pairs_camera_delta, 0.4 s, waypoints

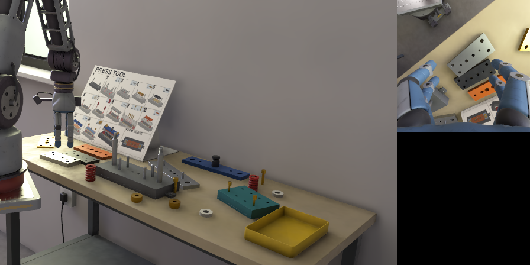R -430 17 1508, -8 96 25, -31 -27 91, 104, tips 18 -60 147, 18 60 147, -18 60 147, -18 -60 147. Camera 1308, 8 -97 -25

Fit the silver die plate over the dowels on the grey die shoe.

position x=-16 y=+30 z=+21 rotation rx=+3.0 ry=-32.2 rz=-8.8 grip=+22 thumb thumb_x=+0 thumb_y=-18 thumb_z=-3 index index_x=+0 index_y=+19 index_z=-3 middle middle_x=+0 middle_y=+19 middle_z=-3 ring ring_x=+0 ring_y=-19 ring_z=-3
